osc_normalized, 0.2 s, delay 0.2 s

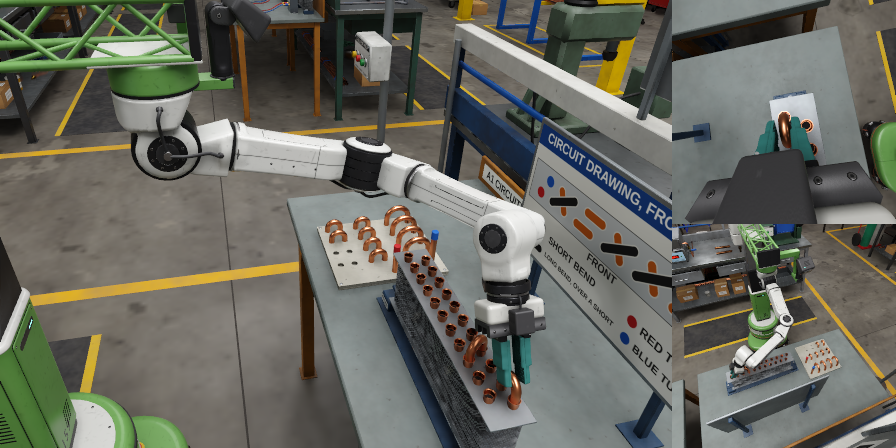R 834 -411 209, 0 -49 -87, -100 0 1, 21. Base. Camera 425 -890 856, 20 81 -55, 97 -22 2

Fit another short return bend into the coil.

[-0.040, 0.190, 0.079, -0.003, -0.003, 0.030, 0.38, 0.000, 0.000, 0.000]
